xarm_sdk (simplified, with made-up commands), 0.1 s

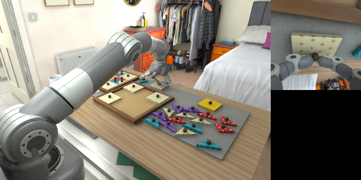R 891 157 34, 35 18 -92, -10 98 16, 8, tips 0 -17 158, 30 124 157, 0 14 161, -30 122 160. Base. Camera -46 -461 533, 67 59 -44, 66 -75 -1
arm.set_servo_cartesian([891.1, 156.6, 34.2, 170.4, 20.9, -177.8])
arm.set_gripper_position(45)
arm.move_thumb(0.0, -17.5, 158.5)
arm.move_index(30.3, 124.4, 157.1)
arm.move_middle(0.0, 13.9, 161.1)
arm.move_ring(-30.3, 121.8, 159.6)
base.move(0.0, 0.0, 0.0)

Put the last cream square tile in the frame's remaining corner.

arm.set_servo_cartesian([891.3, 156.7, 34.1, 170.4, 20.9, -178.3])
arm.set_gripper_position(0)
arm.move_thumb(0.0, -16.5, 156.3)
arm.move_index(30.3, 117.4, 163.1)
arm.move_middle(0.0, 10.0, 158.0)
arm.move_ring(-30.3, 119.8, 161.6)
